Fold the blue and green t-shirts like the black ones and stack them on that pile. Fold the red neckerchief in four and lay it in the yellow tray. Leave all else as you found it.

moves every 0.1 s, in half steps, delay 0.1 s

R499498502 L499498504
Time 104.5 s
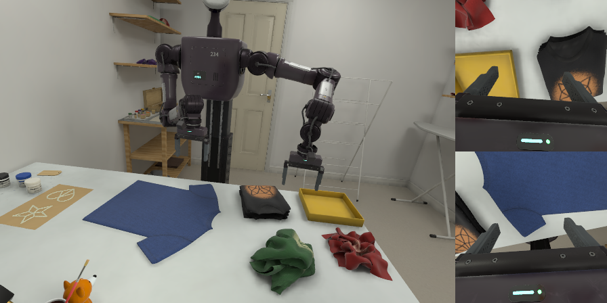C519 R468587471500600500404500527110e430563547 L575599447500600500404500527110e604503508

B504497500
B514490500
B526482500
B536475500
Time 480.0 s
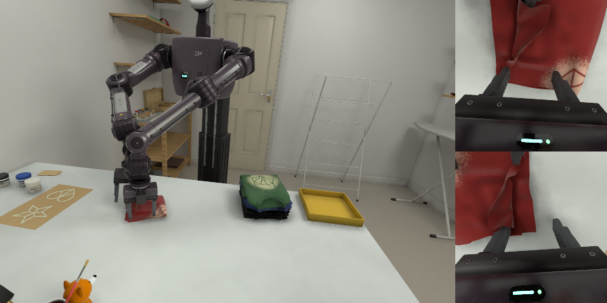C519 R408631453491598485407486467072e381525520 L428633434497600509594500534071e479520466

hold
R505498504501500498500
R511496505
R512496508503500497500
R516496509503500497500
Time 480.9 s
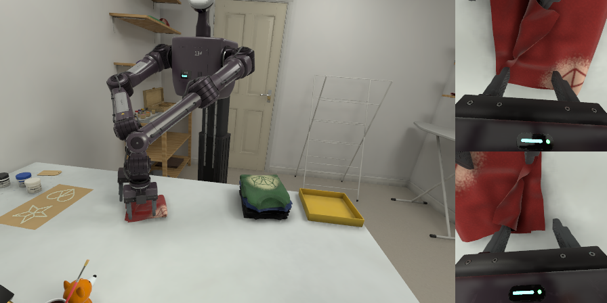C519 R413630455495599489406492466072e383526520 L429633434497600509594500534071e479520466

R527500507504500493500
R525500507504500493500
R521502506504500493500
R517502505504500493500
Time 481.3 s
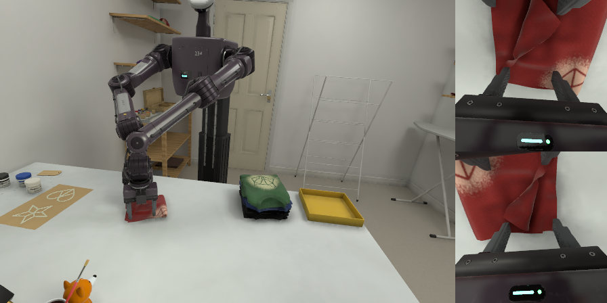C519 R419630456500600492406497466072e385527519 L429633434497600509594500534071e479520466

R510500503
hold
hold
hold
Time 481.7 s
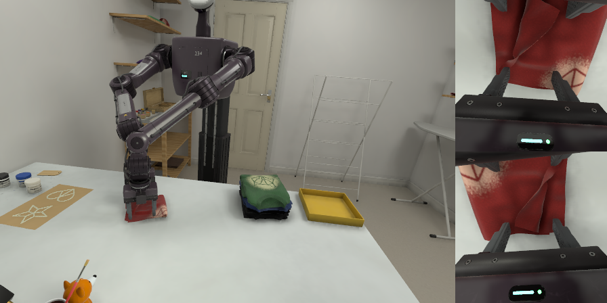C519 R421631456503600493406500466072e386527519 L429633434497600509594500534071e479520466

hold
hold
R498500501
hold
hold
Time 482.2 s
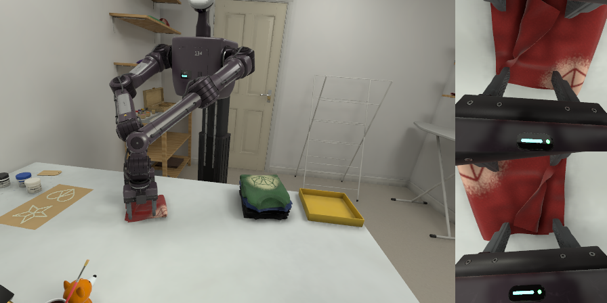C519 R420631456503600493406500466072e386527519 L428633434497600509594500534071e479520466

hold
R503504503
R503510505501500498500
R503512503501500496500
R501508502
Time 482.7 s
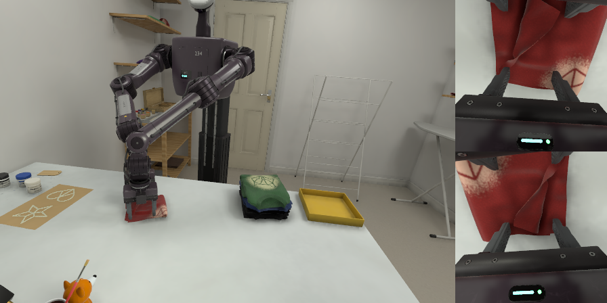C519 R420632457504600493406501466072e386528519 L429633434497600509594500534071e479520466

R501504502501500498500
R501504502501500498504
R503504503500500500500
R505504504500500500509
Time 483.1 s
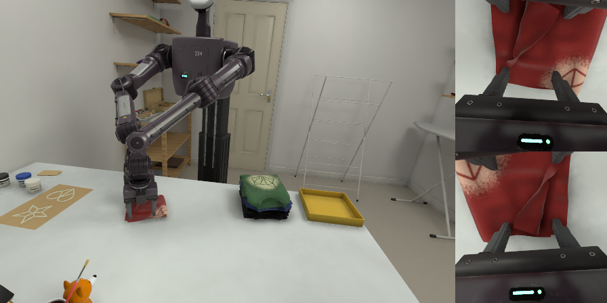C519 R421633456505600494406502466072e387528519 L429633434497600509594500534071e479520466

R505502504
R505502505500500500505
R507502506
R507502506500500500504
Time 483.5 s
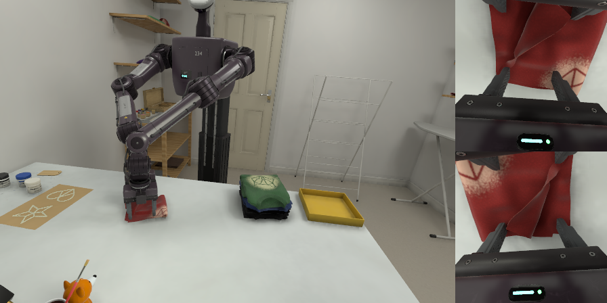C519 R422633457504600494406502466086e387529519 L429633434497600509594500534071e479520466

R507502504
R507502504500500500505
R507502506
R507502506500500500505
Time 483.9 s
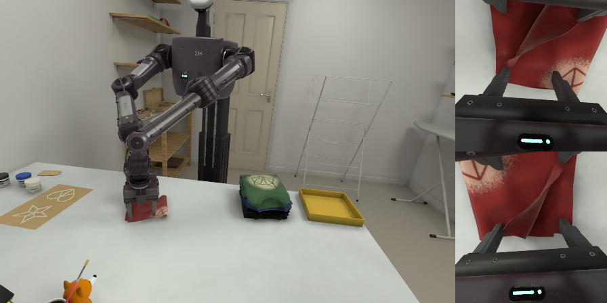C519 R423633457504600494406502466094e387529519 L429633434497600509594500534071e479520466

R507502506
hold
R503502503
R503502503
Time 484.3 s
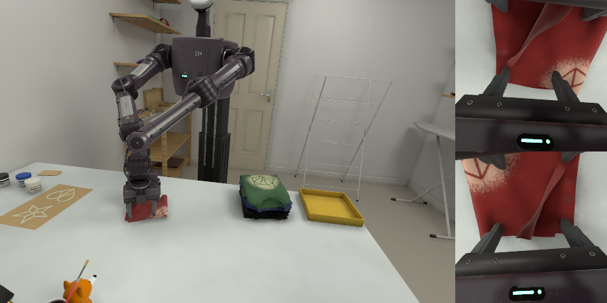C519 R423633457504600494406502466099e387529519 L429633434497600509594500534071e479520466

hold
hold
R503494503e504492493 L505488505
R503486503 L505474505500500500490
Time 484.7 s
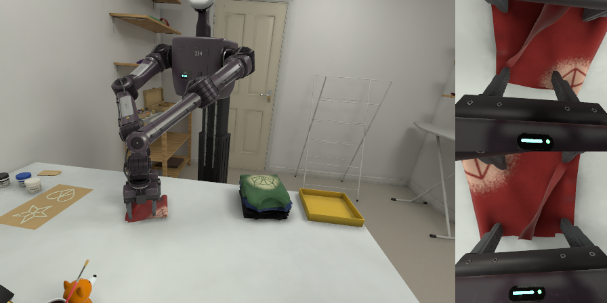C519 R424633458504600494406502467099e388529519 L429633434497600509594500534072e479520466

R501476502 L505464504499502502490
R499472504 L510462503498504506478
R501468502 L520464503498506508500
R501468502 L531466502497508510500
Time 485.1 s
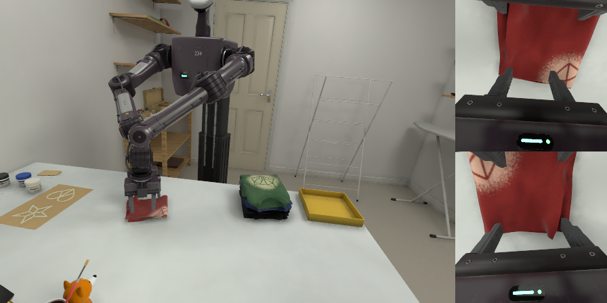C519 R423628458504600494406502466099e385527519 L430626434495600508595503532061e486514460

R501470502 L539470500499508512500
R499470502 L548476501499506512500
R499474502 L546484500499504510500
R501480502500500500481 L539488500500504508490
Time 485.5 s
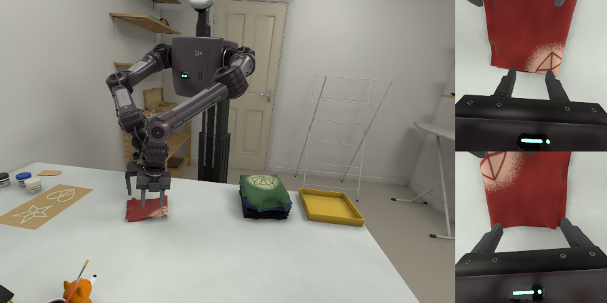C519 R424622457504600494406502467099e382524519 L439620434487599507596511527050e503508453

R509488506501506502500 L524494502498504506500
R516494509501512504462 L512498503
R523498508499512502500 L507500504499500502500
R521500506501512502460 L507500504
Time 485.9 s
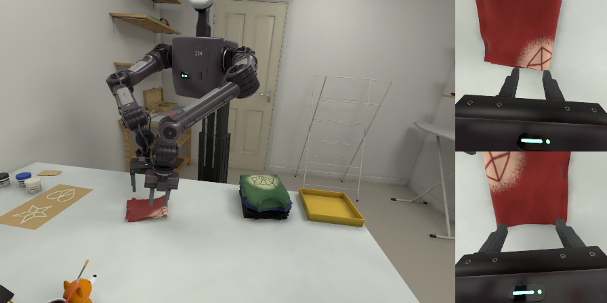C519 R427620458502600494404500472075e383524518 L444619434483598506596515525040e512507451

R523500506502514501500 L507500506499500502500
R524500504502514501469 L509500505499500504500
R522500504502514501500 L509498505499500504500
R524498502502514501479 L509498505499500504500
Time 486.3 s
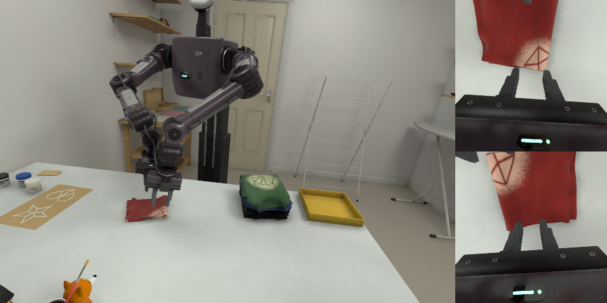C519 R432620459501600495402500482023e387525517 L446620434481598506595517525040e515507451

R523498500502514501500 L510500503499500504500e507496498
R521500499500512500500e524500488 L509500505499500504500
R510506501499506502500 L509498505499500504500
R501512502499502504500 L511498505499500504500
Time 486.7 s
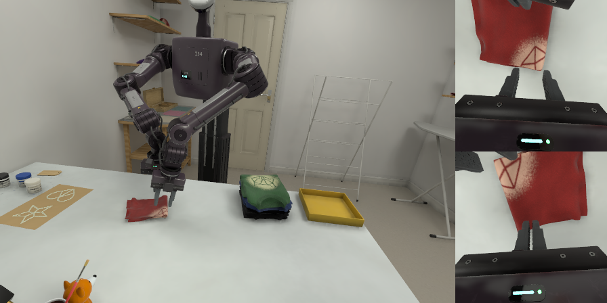C519 R436620458500600496400500491004e392526515 L448620434478597505595520525040e519506451

R499526504 L511500507499500504500
R498536501499500502500 L509500505
R496538501 L507500504499500504500
R496534501 L509500505
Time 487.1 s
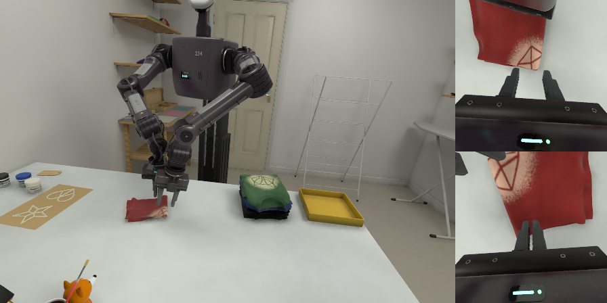C519 R436627458498600496400497492004e395528515 L450620435475597505594523524040e523505451

R496526501 L509500505499500502500
R496518501 L507498506499500504500
R498512501 L505498504
R499508504 L505498504
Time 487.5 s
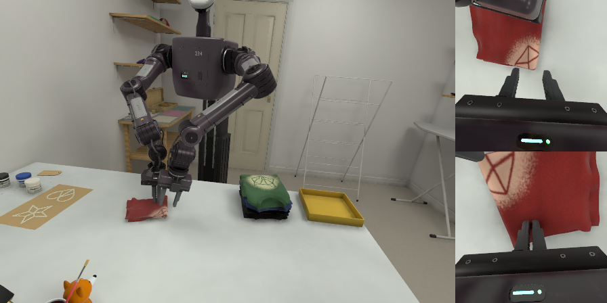C519 R435633458498600496400497492004e398530515 L452620435473596504594526524040e526505451

R499504502
hold
hold
hold
hold
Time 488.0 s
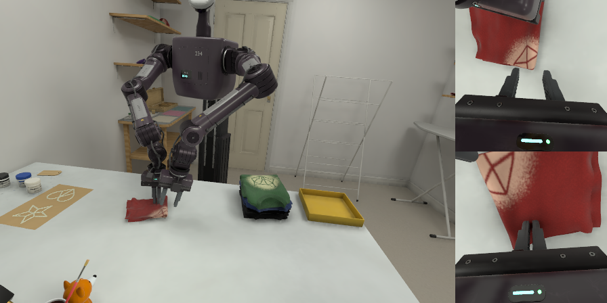C519 R435633458498600496400497492004e399530515 L452620436473596504594526524040e527505451

hold
R499492504500500500528 L496500505499500498492
R499482504 L494500509499500496500
R499474502 L493500511500500494500
R499474504 L492502512500500494500
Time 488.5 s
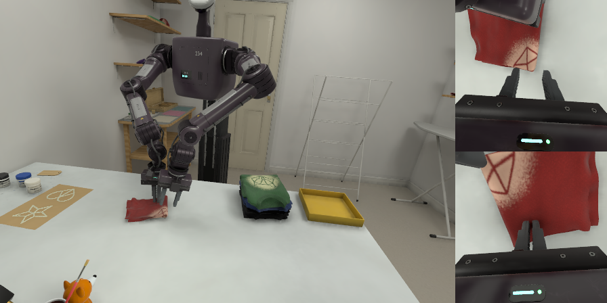C519 R435631458498600496400497492006e398530515 L451620436475597504594524524032e525506451

R502480507498496501500 L491504512502502492500
R505486512496492501500 L491506512502502492500
R514488518496490501500 L491508510500500492500
R518490524495488503500 L494510509501500490500
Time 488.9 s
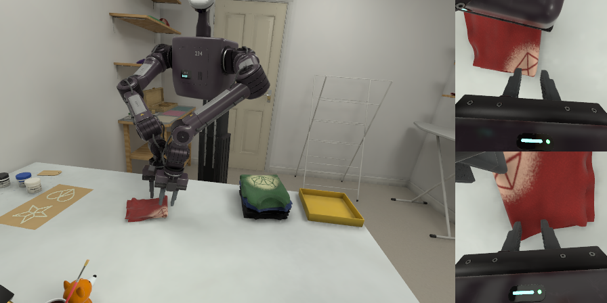C519 R437627459498600494401497488032e395529516 L450622439480598505595518524032e520506451

R522492525493488502500 L494512507501502490500
R518494524494490500500 L495514503500500492500
R512498518496490501500 L497514503500500492500
R506500510498492501500e499494496 L497512503502500492500
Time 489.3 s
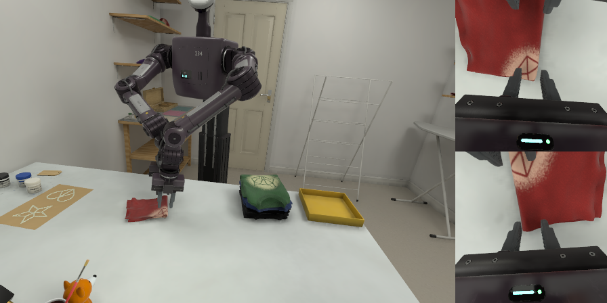C519 R441626464497599489403494478032e391530518 L448626439488599506597510524032e512509452

R503508505498496501500 L498512501502500494500
R501514502498498499500 L498512499502500494500
hold
R499502502
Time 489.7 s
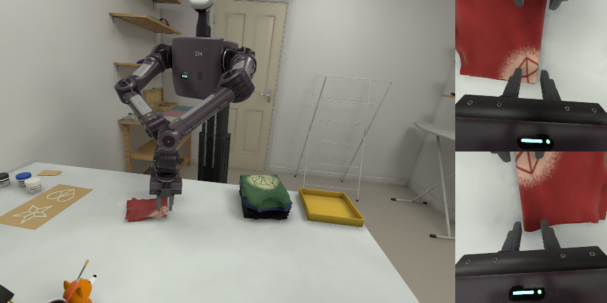C519 R442628464497599488403494476032e391530517 L448628439492599507597506524032e508510452

hold
hold
R499502502 L500502500
R499506502 L499508502
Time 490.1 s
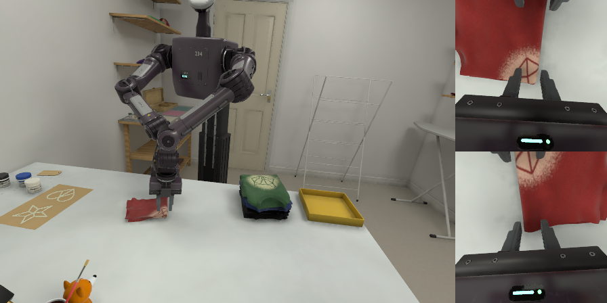C519 R442629464497599488403494476032e392530517 L448628439492599507597506524032e508511453

R499510504 L501512504
R499512504 L501512502
R501512502 L501512502
R501512502 L501512502
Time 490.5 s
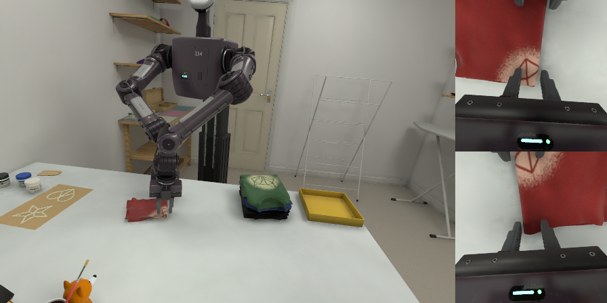C519 R442631464497599488403494476032e392531518 L448631439492599507597506524032e507512453

R499512504 L501510502
R499508504 L499508502
R499504502
L499500504
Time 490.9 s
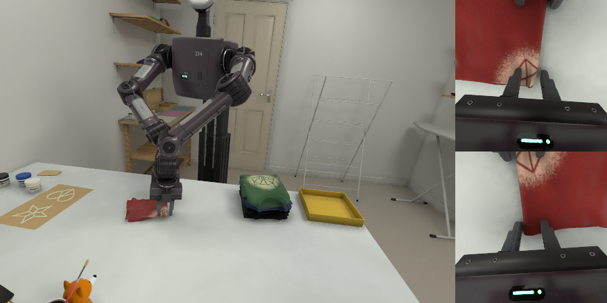C519 R442633464497599488403494476032e394532518 L448633439492599507597506524032e506514454

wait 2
R498502501500500500496 L497500503500500500497
R496502501500500500492 L497500503500500500493
R494502500 L495500503
R492502500500500500489 L494500500500500500490
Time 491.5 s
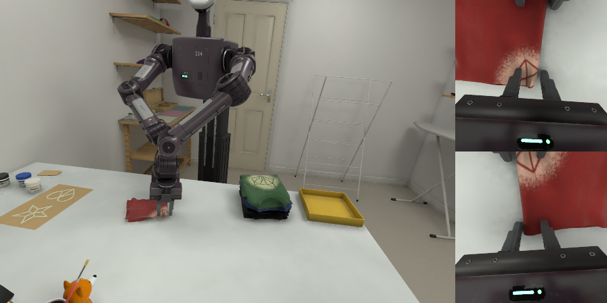C519 R442633464497599488403494476032e394532518 L448633439492599507597506524032e506514454

R493502502
R493502502500500500496 L498500501500500500496
R493502502 L498500501
R493502502500502500496 L496500501498500499496
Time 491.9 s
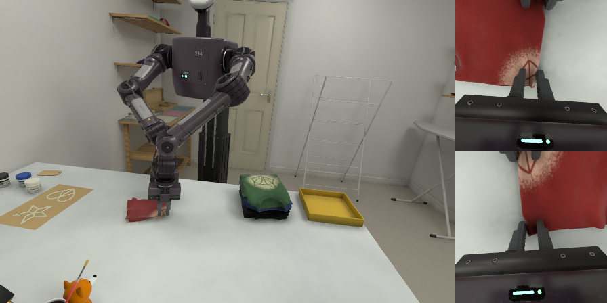C519 R441633464496599488403494476018e394531518 L447633439492599507597506524018e505514454

R493502502 L496500501
R493502502500500500496 L496500501500500500496
R493502502
R491504504500500500497 L498502499500500500497
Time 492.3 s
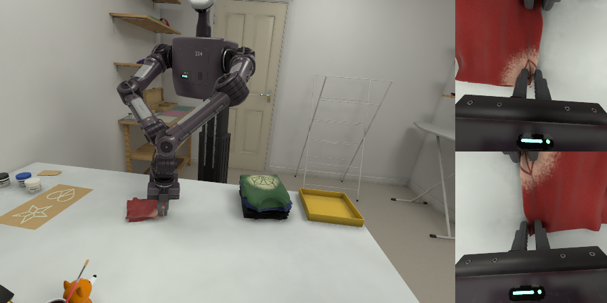C519 R440633463496599488403494476011e393531518 L446633439492599507597507523011e504514454

R491502504 L496500499
R493504504500500500497 L496502501501500498497
R493504502
R493504504502500501504 L500502500498500499503
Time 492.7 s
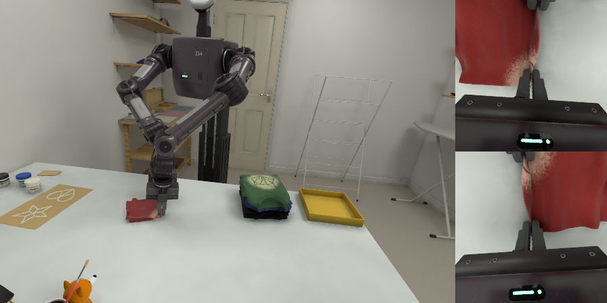C519 R439633463497599488403494476003e392531518 L445633438492599508597506523004e503515455

L500502500
hold
R496504505500500500495 L502502501500498500495
hold
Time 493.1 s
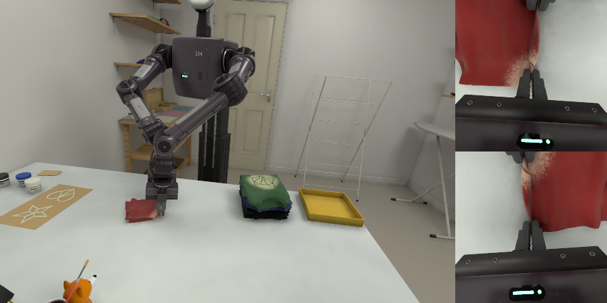C519 R439633463496599488403494476005e392531518 L444633438492599507597507523004e503515455

hold
hold
hold
hold
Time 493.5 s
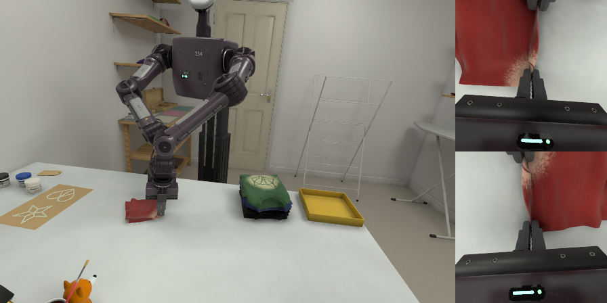C519 R439633463497599488403494476003e392531518 L444633438491599507597507524003e503515455

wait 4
R495496505 L500494500
R493488504501500504500 L498486499498500501500
R493480502 L494478498497500503500
R493476502499500504500 L494476498499500504500
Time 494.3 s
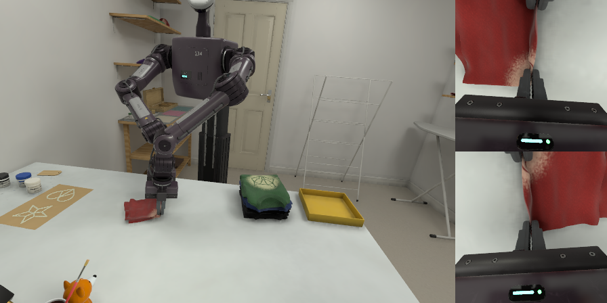C519 R438631463495599488403492476003e391530518 L444631438490599507597508524003e505513454

R489474501498500506500 L492474498498500506500
R487472501498500506500 L490472499498500506500
R485470500498500506500 L488470499496500505500
R485470502500500506500 L486470496496500505500
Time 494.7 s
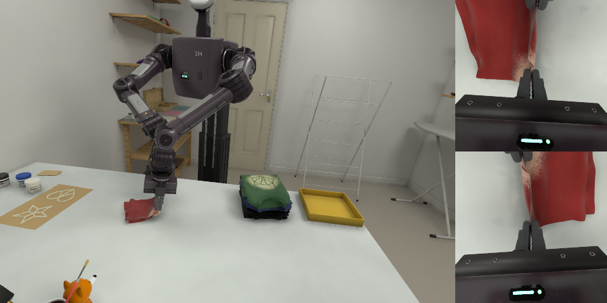C519 R435626463491599486404488476003e390529518 L442626438486599506596512524003e507511453

R484470500500500508500e496480491 L485468496498500506500
R480468499498500508500e494478490 L482468497498500506500
R480466499498500508500 L480466497498500508500
R478466498500500508500 L478464496498500508500
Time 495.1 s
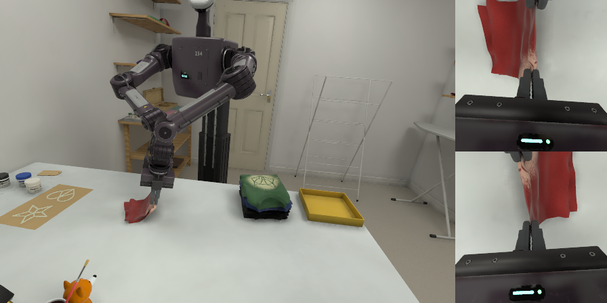C519 R432619462486598485404483476003e388525516 L438619437482598505596517524003e509508452

R478466498500500508500 L480464497496500507500
R480464499498500508500 L480464497496498507500
R478464498498498508500 L478462496498496508500e499482496
R478464498498496508500e490470491 L478464496498496508500
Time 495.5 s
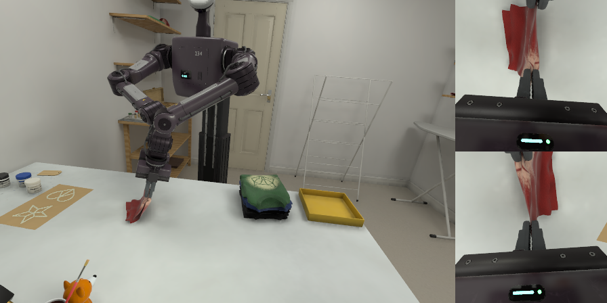C519 R427611461481597484406477476003e386521515 L433611435476597503594523524003e512505451

R478464498498496508500e494458486 L480464497498496508500
R480464499500496508500e496454484 L482462497498496508500
R482466499500496508500e498456485 L486464498498496508500
R484466500498496506500e497456487 L490464497496496505500
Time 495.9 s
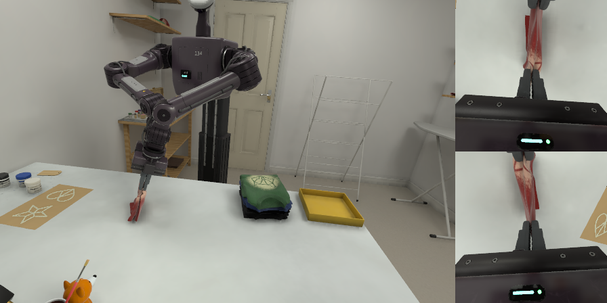C519 R422604459476595482408471473003e383513513 L429603434470595501592529527003e513501450

R487466501498494506500e497454489 L496466501496494505500
R487468501498492506500e501456490 L498468501498490506500
R489470501498490506500e500456492 L499468502498490506500
R491470502498490506500e502458492 L501470502496490505500
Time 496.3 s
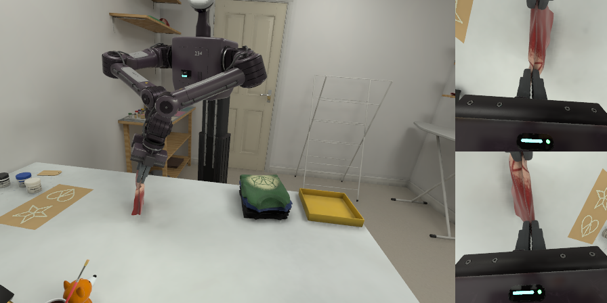C519 R419597459473594479411467469003e382503511 L428596434466594498589533531003e517498450

R493472502499490504500e504464495 L501474502497490503500
R493474502499492504500e503468497 L504476501497492503500
R493478502499492504500e505470497 L501476502499492504500
R495482503499494504500e503476497 L501480502499492502500
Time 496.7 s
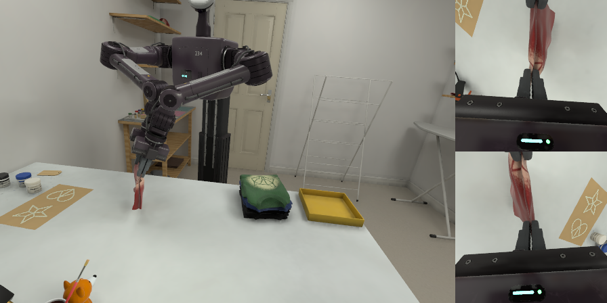C519 R418591458471593475414464463003e382494509 L429591434463593494586537537003e522496450

R497488503 L502488501498496501500
L501496502
hold
hold
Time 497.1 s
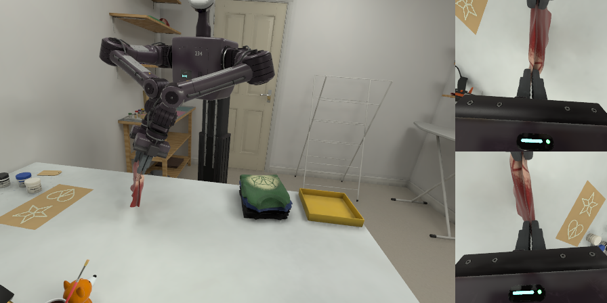C519 R418589458471592474415463462003e382491509 L429589435462592492584538538003e524495450

hold
hold
R499498504
hold
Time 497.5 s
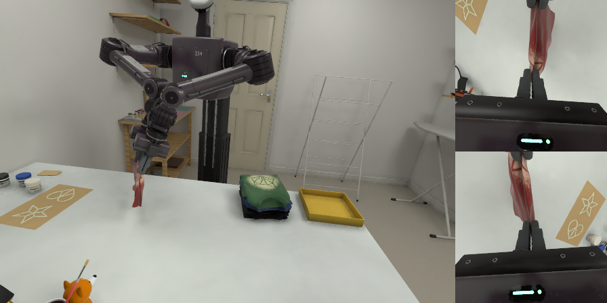C519 R418589458471592474415463462003e382491509 L429589435462592492584538538003e524495450

hold
hold
hold
hold
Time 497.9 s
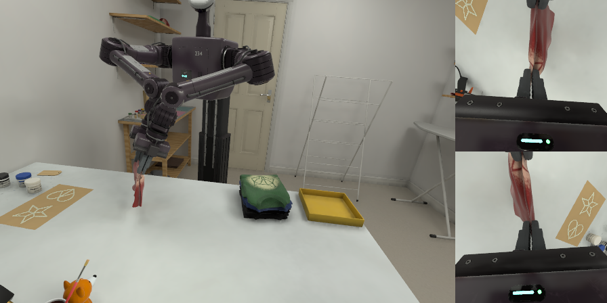C519 R418589458471592474415463462003e382490509 L429589435462592492584538538003e524495450

hold
hold
hold
hold
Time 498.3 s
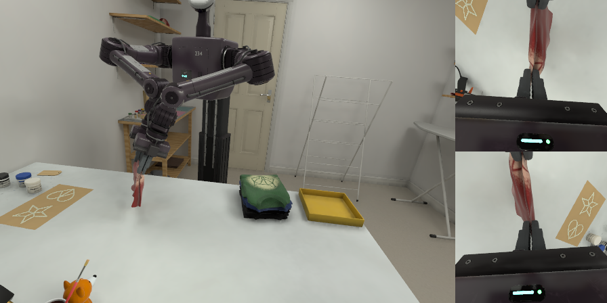C519 R418589458471592474415463462003e382490509 L429589435462592492584538538003e524495450

hold
hold
hold
hold
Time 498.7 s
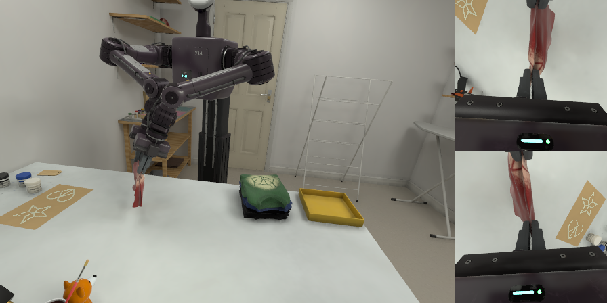C519 R418589458471592474415463462003e382490509 L429589435462592492584538538003e524495450

hold
hold
hold
R495490505499494502500e498488499 L501490504500494500500
R490480506499490502500e496472501 L500480508498490499500
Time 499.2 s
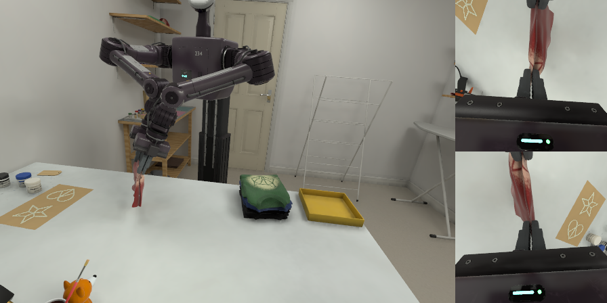C519 R418589458471592474416463461003e382489509 L429589435462592492584538539003e524495450

R488472507499488502500e493466504 L501472513498488501500
R486468506499486502500e487466509 L500468515497484503500
R486464506497482503500 L498466514497482503500
R484460506497480503500 L498462514498482501500
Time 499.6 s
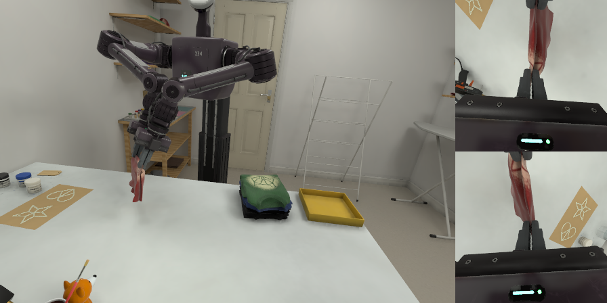C519 R415583459472591470421461453003e379481512 L429582437461591487578540547003e526493450

R484460506499480504500 L500460516498480501500
R484460506499482504500 L499458518497480503500
R486460506497482503500 L500460516497480503500
R486460506497480503500 L500460516498482501500
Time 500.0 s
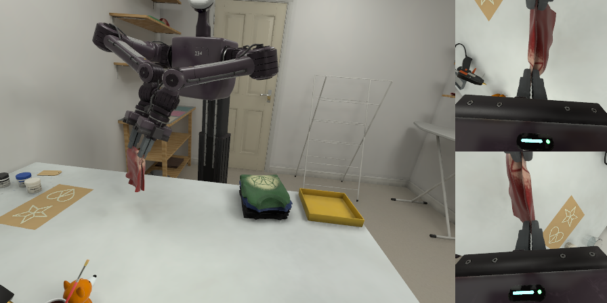C519 R412574460475590465430458442003e373475517 L429574440462590479570543558003e527490450

R486462506497482503500 L500464516498482501500
R486466506499484504500 L498466514498484501500
R488472507499488502500e486480519 L499472512498486501500
R490478506499490502500 L502478509498488501500
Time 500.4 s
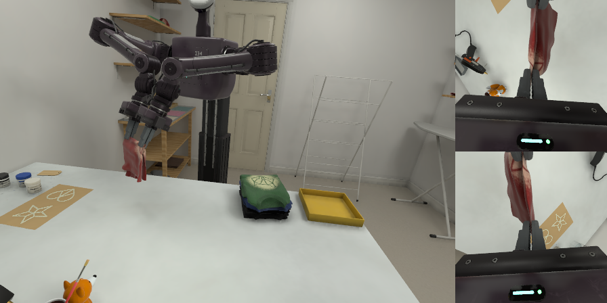C519 R409566460478589460439455434003e368470522 L428566443463589473561545566003e525488450

R495488505499494502500 L503488505
R499496504
hold
L502498501
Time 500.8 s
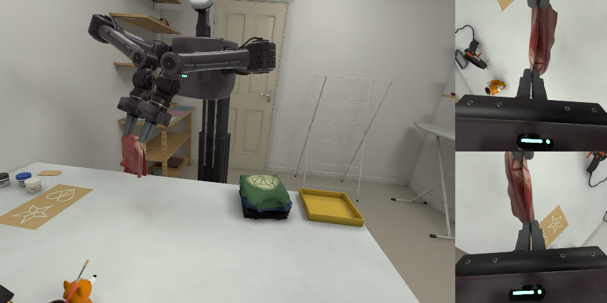C519 R408564461479589458442455432003e367469524 L428564444464589471558546568003e525487450

hold
B500501500
B499505503
B496511508
